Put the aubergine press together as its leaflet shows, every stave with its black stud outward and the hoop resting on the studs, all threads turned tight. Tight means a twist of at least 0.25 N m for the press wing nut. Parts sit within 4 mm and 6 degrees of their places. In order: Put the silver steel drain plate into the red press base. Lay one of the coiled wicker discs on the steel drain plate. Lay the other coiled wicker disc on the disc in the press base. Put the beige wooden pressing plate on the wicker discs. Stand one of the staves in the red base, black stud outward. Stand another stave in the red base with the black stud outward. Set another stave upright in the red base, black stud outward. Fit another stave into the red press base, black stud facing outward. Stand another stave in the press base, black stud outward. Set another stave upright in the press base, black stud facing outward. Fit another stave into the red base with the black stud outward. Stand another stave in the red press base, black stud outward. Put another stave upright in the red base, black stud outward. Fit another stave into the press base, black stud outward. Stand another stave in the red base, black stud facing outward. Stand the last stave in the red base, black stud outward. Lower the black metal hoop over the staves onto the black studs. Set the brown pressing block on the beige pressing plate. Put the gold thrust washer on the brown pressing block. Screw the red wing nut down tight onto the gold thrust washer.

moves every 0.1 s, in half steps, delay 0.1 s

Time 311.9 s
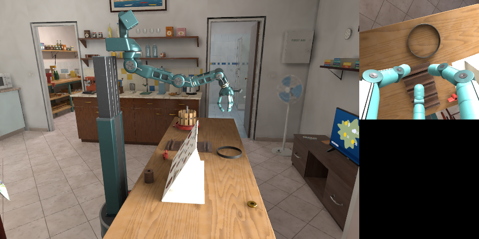C516 R579590616503598479422490438036t500474653i523513652m477513652e500544631

R500542500e500540500
R500538500e500538500
R500536500e500538500
R500534500e500538500
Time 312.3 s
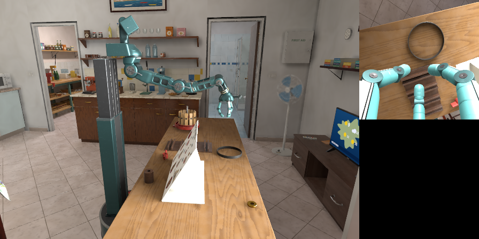C516 R579599616503598479422490438036t500474653i523513652m477513652e500552631

R500538500e500538500
R500536500e500536500
R500536500e500536500
R500536500e500538500
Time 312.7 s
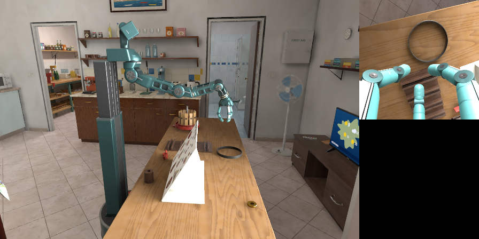C516 R579607616503598479422490438036t500474653i523513652m477513652e500560631

R500538500e500538500
R500538500e500538500
R500538500e500538500
R500536500e500538500
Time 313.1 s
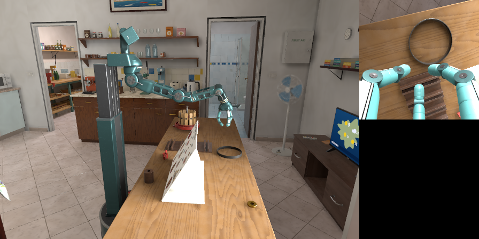C516 R579615616503598479422490438036t500474653i523513652m477513652e500568631

R500536500e500538500
R500540500e500540500
R500540500e500540500
R500540500e500540500
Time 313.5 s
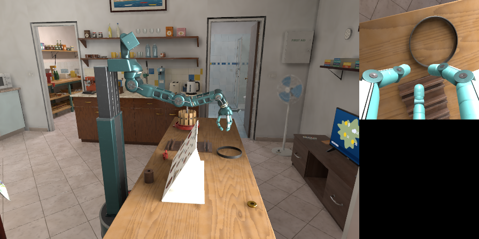C516 R579623616503598479422490438036t500474653i523513652m477513652e500577631

R500538500e500540500
R500540500e500540500
R500540500e500540500
R500540500e500540500
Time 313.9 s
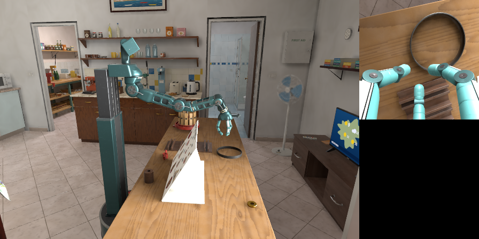C516 R579631616503598479422490438036t500474653i523513652m477513652e500583631

R500538500e500540500
R500540500e500540500
R500536500e500540500
R500528500e501538498
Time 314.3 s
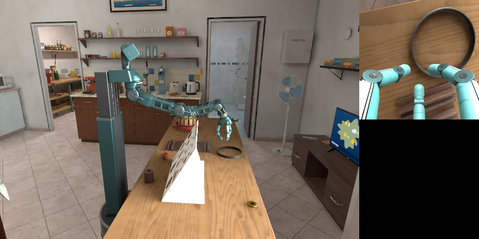C516 R579639616503598479422490438036t500474653i523513652m477513652e500592631

R500518500e501526498
hold
hold
hold
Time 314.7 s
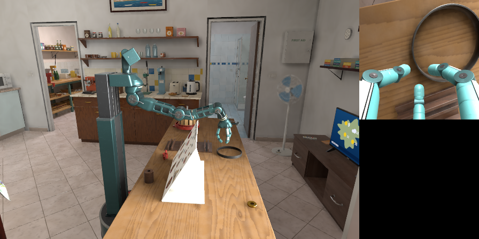C516 R580643616503598479422490438036t500474653i523513652m477513652e500597631

hold
hold
R500514500
R500524500
